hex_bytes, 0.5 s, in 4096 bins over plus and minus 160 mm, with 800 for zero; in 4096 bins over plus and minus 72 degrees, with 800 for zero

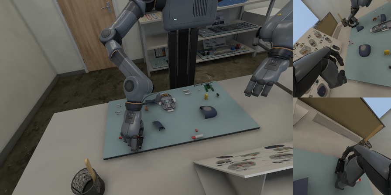R -102 488 325, 0 100 -2, -33 -2 -94, 27, tips 17 17 108, 27 76 109, 6 44 75, -13 40 67. L 353 383 422, 0 100 0, 73 0 68, 4, tips 18 -32 108, 25 -61 109, 6 -43 74, -13 -40 67. Base. Camera 1259, -9 63 77, 99 14 0

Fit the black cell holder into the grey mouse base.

8027E57908018007E3E127FE8188017F07E77F08008017C480080A7B8800800800800800800F48800800800800800800800800800800800800800800800
